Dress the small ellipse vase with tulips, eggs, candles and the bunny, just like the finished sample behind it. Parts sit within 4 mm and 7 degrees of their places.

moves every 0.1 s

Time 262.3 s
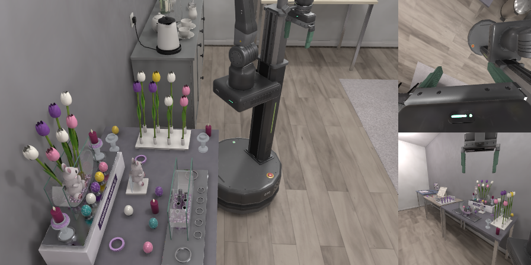C540 R601649578500600500448500585110e549587654

R499500500
B496502498
B487508493
B474516486
B463524480
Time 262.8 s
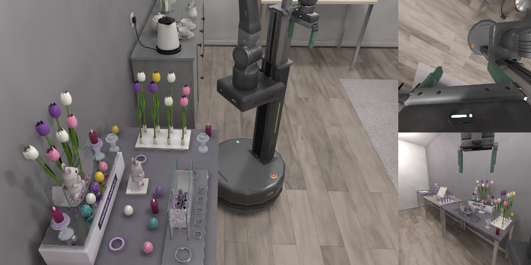C540 R606649577500600500450500587110e555587654

B455529476
R502500500 B451531474
B452531474
B456528476
B464523480
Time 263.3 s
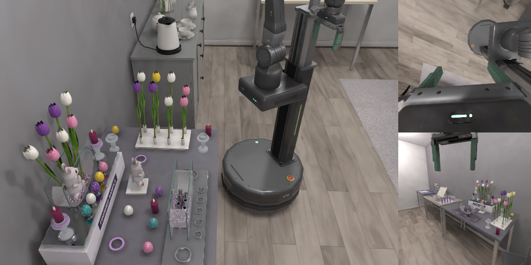C540 R630649572500600500458500591110e585587654

B474516485
B487509492
B498504497
B503506497
B505513494
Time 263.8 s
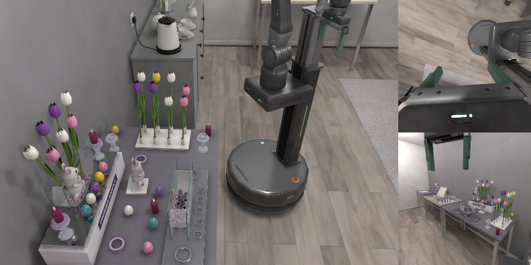C540 R633648569500600500461500592110e593587653

B506522490
B508529487
B510535484
B513540481
B515546478
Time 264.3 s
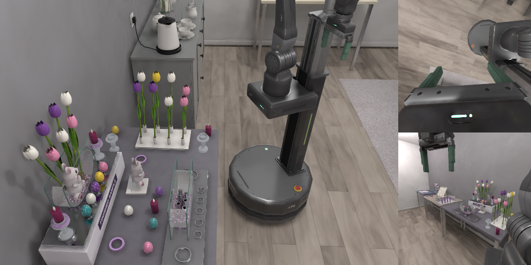C540 R631649549500600500466500594110e595587637

B516551476
B517555474
B519559472
B521562470
B521565469
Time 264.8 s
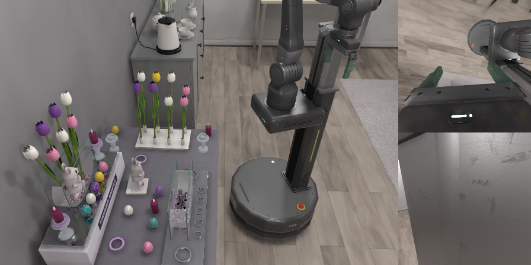C540 R623649518500600500475500597110e596587607

B522567468
B522568468
B522568468
B522568468
B522567468
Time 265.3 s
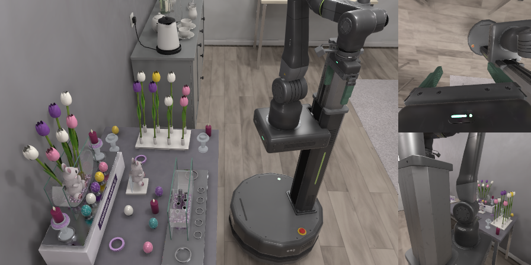C540 R608649475500600500489500599110e593587570

B522565469
B521562470
B519559472
B517555474
B516551476
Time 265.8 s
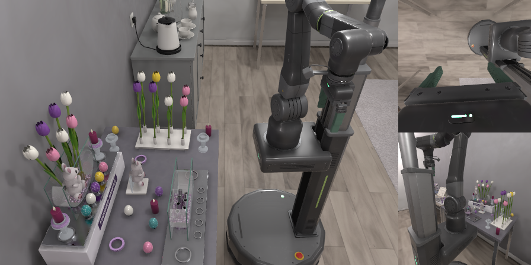C540 R591649443500600500499500600110e587587538

B515546478
B513541480
B511535483
B509528487
B506522490
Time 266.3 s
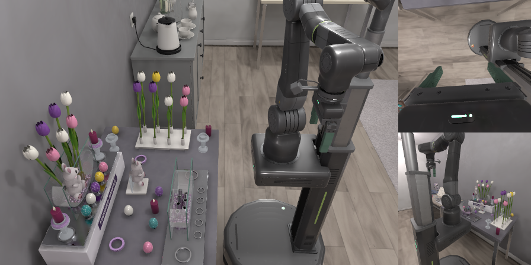C540 R579649424500600500506500600110e581587518

B504515493
B502508496
hold
hold
hold
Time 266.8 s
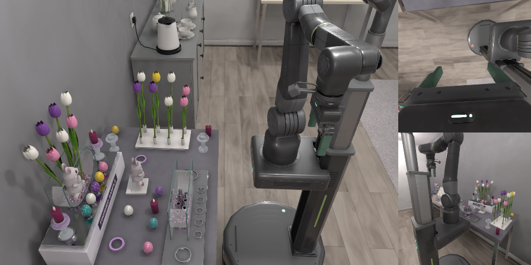C540 R578649422500600500507500600110e580587514

hold
hold
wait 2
R499501501
R499505501e500505500
R500510501e500511500
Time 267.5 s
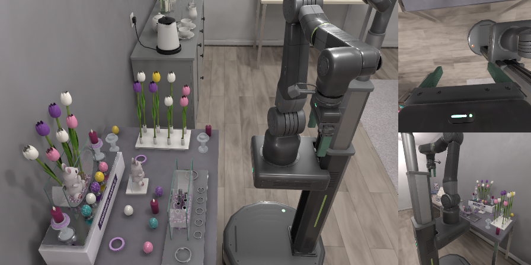C540 R578650422500600500507500600110e580588514

R500515501e500516500
R499519501e500519500
R499524501e500521500
R499525501e500521500
R499523500e500520499
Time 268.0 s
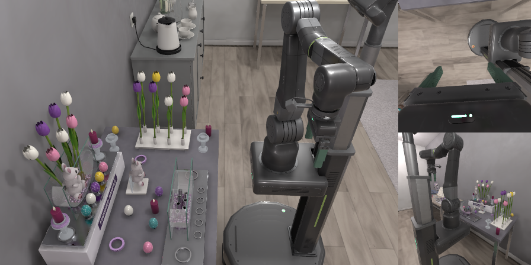C540 R578660422500600500507500600110e580598514

R499519500e500520500
R500519501e500520500
R500520501e500520500
R500519501e500520500
R499520501e500520500
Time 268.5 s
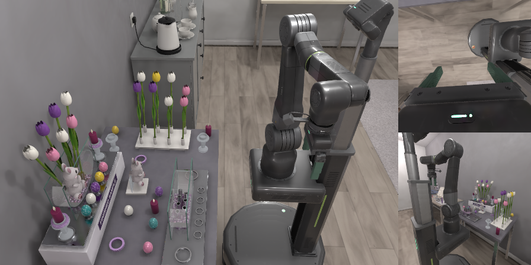C540 R578672421500600500507500600110e580609514

R499519501e500520500
R499520501e500520500
R500519501e500520500
R500519501e500520500
R499519501e500520500
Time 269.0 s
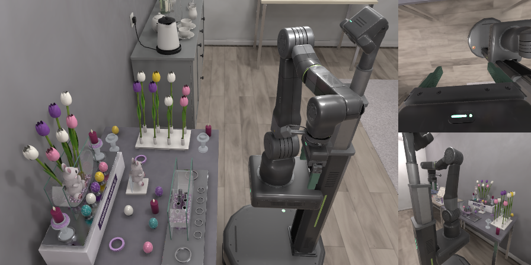C540 R578683422500600500507500600110e580620514

R499519500e500520500
R499519500e500520500
R500519501e500520500
R500519501e500520500
R499519501e500520500
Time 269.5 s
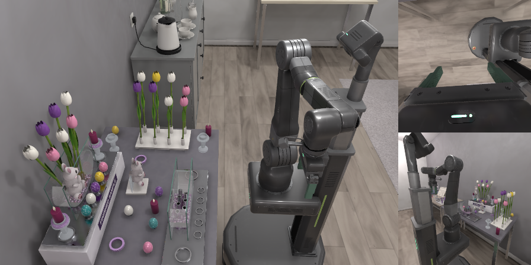C540 R578694422500600500507500600110e580631514

R499519501e500520500
R499515501e500520500
R500510501e500516500
hold
hold
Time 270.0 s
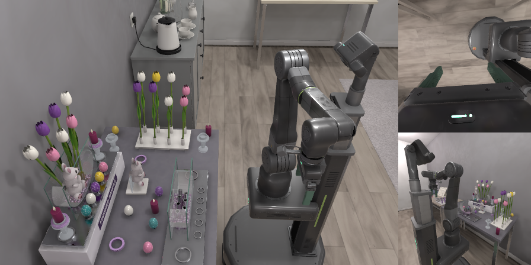C540 R578701422500600500507500600110e580640514

hold
R499501500
hold
hold
R494501502
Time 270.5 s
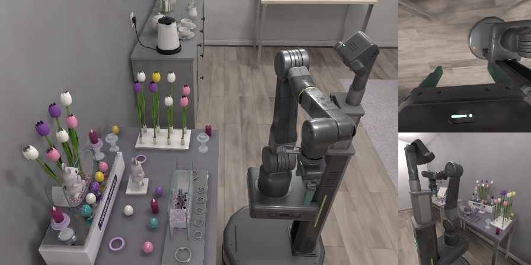C540 R578701421500600500507500600110e580639514

R487502503500500501497
R474504506500500503500
R461506508501500504489
R450508511501500505500
R443510512501500505493
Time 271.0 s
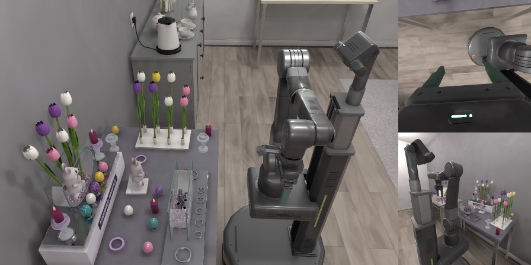C540 R558704426494600501507499600092e581640515

R439511513501500505500
R439512512502500505493
R440512512501500505500
R440512512501500504494
R442511511
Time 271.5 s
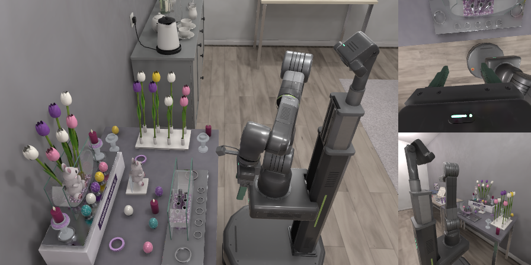C540 R526710432488599503507497600079e583639508

R445511510500500502496
R454510509
R463507507
R475504505
R484503503
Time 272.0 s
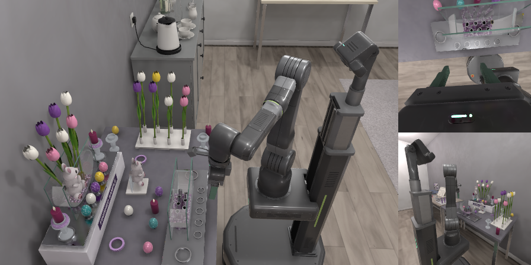C540 R507714435487599503507498600075e578639499

R493502502500500501500
R498500501
hold
hold
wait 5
R494501503500500501500
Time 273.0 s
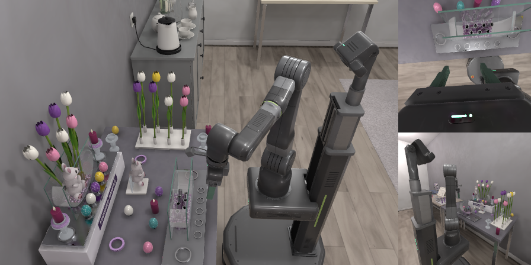C540 R505715436486599503507498600075e577639498

R486502505500500501497
R472505507500500502500
R459507510499500503500
R449511513499500504500
R444513515500500504490
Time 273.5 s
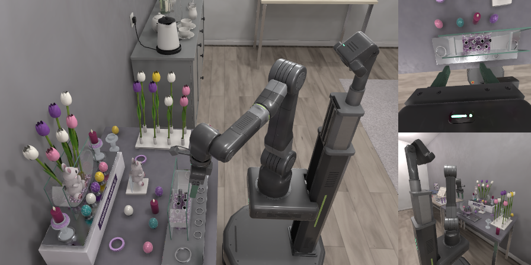C540 R488718440482598502507499600072e570640492

R442515515500500504500
R443517514500500504496
R444519514500500503500
R444521514500500503500
R446524514
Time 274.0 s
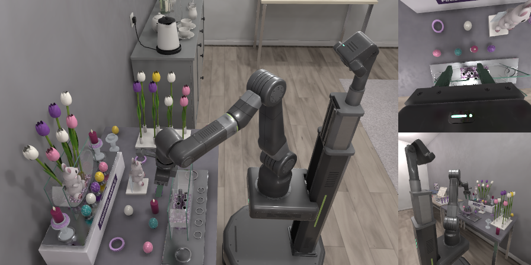C540 R457728448477597502507499600060e551645483

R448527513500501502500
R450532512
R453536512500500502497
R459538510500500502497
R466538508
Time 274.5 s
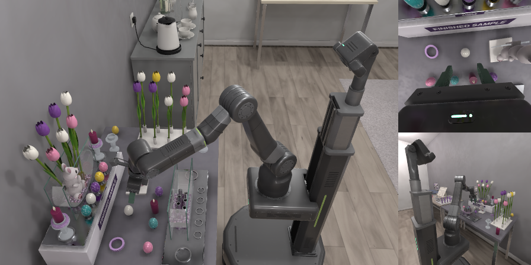C540 R430746454475597503508499600060e528657477

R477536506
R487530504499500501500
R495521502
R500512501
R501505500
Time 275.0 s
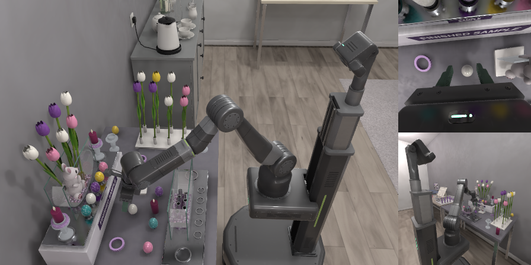C540 R423761456474597502508500600057e519664475

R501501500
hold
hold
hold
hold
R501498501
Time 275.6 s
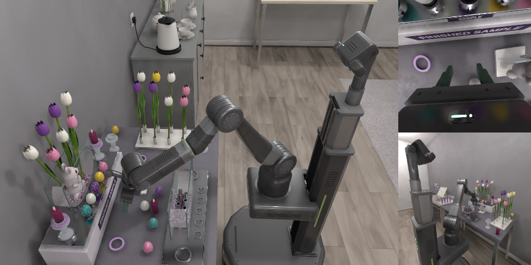C540 R423761456474597502508500600057e519664474

hold
hold
hold
R504495503501497500500
R507488506501493499500
R506474513502486497500
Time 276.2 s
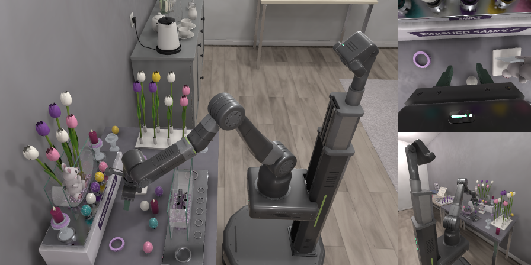C540 R424759457475597502503499600057e520662476

R503462520504481496500
R497451525504478496500
R492446526504477495500
R491447524503475495500
R493452519503474495500
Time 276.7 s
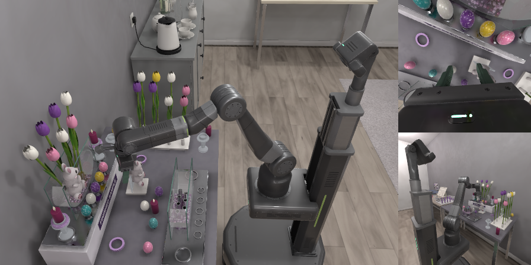C540 R422734469482598499462494592057e522659483

R498460511502473496500
R503469504502472496500
R507477497501472496500
R510482492501472496500
R513487488500472496500
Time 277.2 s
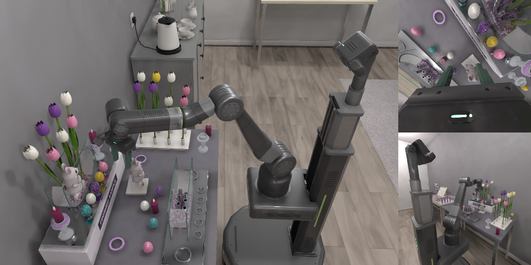C540 R424717469493600495417497556057e520660485

R515490484499472497500
R517494483498472497500
R518496483498473497500
R517500483498473497500
R516503484497472498500
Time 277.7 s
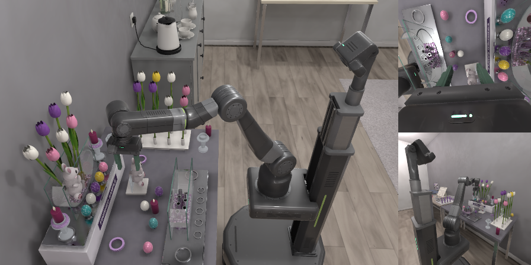C540 R432715461501600491401502512057e523659482

R515508487496472498500
R514512491496472498500
R512520494496472498500
R510528498496473499500
R507540504496473499500
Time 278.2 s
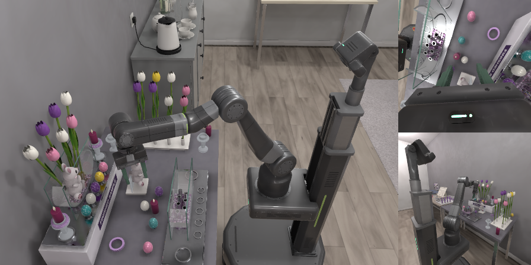C540 R439727456512598486411504455057e523659481

R505550510496473499500
R503555512495474498500
R502554511495475499500
R502547507496479500500
R502537504496485500500
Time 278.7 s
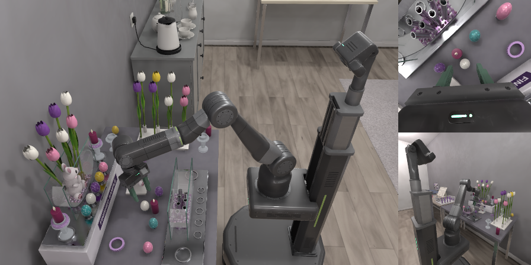C540 R440755461520597486439501421057e515664481

R502524503497491500500
R501514502499495500500
R501506501
hold
hold
hold
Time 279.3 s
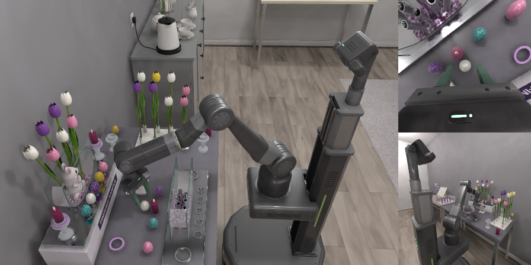C540 R440761461522597485444500417057e512667481

R500505500
R500513500
R501521500
R501524501500501500491
R501520501
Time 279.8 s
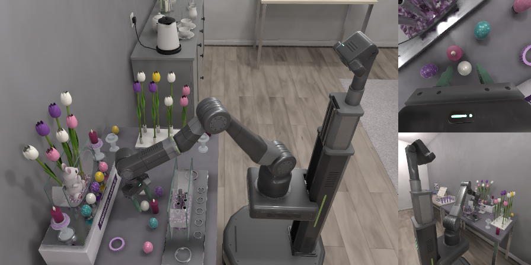C540 R440770461522597485444500417057e509670480

R501513501
R501506500500500500500
hold
hold
R500499501500500500484
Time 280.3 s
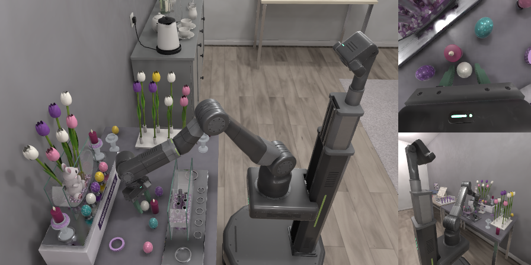C540 R440773461522596485443500417048e508671480

hold
R501499501
hold
R501499501500500500497
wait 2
R501492500500500500497
R501483500500500500497
R501472501500502501497
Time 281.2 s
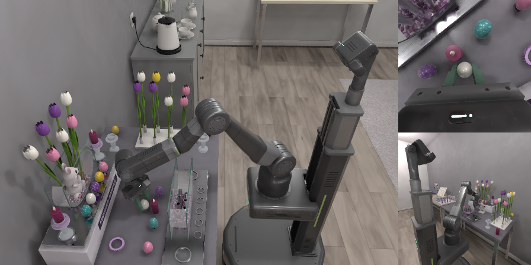C540 R440769461522596485444500417034e509670480

R501464501501504501497
R502456503502507500497
R504451504503511500497
R508445508504515500497
R512441511505517500497
